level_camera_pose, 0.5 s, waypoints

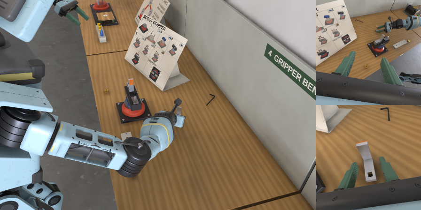R 95 909 1037, 31 57 76, 92 1 -38, 50. L -358 568 1350, 75 57 -33, -40 0 -92, 60. Base. Camera 938, 0 63 78, 100 -1 0
R524727509531557576592501462050 L410642587575557467460500408060 B500500500

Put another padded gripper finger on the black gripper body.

R524730511531557576592500462050
